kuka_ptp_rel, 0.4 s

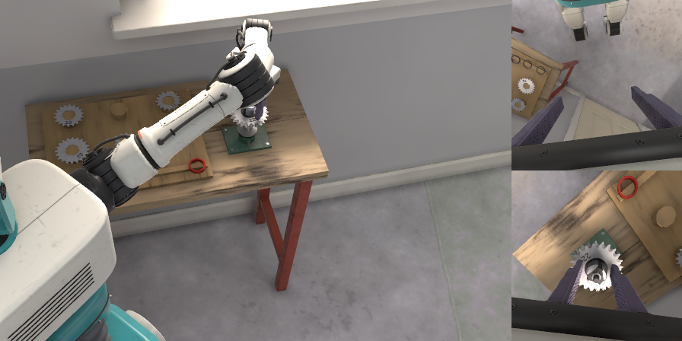R joints 42 122 -85 75 -54 63 -151, 97 -747 125, 0 0 -100, 100 10 0, 51. L joints 141 3 -106 79 -38 91 -111, 371 -37 394, 0 0 -100, 0 100 0, 128. Torso joints 331. Camera -546 211 1403, 32 -51 -80, -79 -61 7

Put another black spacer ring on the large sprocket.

R: PTP_REL {A1 -1.57, A2 3.08, A3 5.02, A4 0.08, A5 0.23, A6 4.83, A7 0.06}
L: PTP_REL {A1 0.00, A2 0.06, A3 -0.01, A4 0.05, A5 -0.01, A6 -0.02, A7 -0.01}
